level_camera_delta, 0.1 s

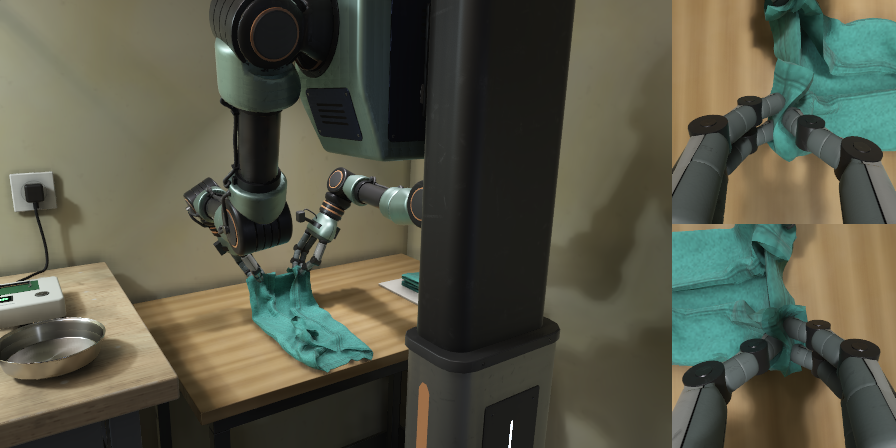R -83 426 1254, -46 87 -16, -49 -10 86, 1, tips 0 -9 146, 12 7 147, -12 11 146. L -183 425 1197, 41 86 32, 49 9 -87, 0, tips 0 7 145, 12 -7 148, -12 -10 146. Base. Camera 520, 0 24 97, 100 -1 0

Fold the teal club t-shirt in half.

R502498497501500500499t500530481i500475486m500478490 L502498496501500500500t500472482i500525486m500521489 B462503499
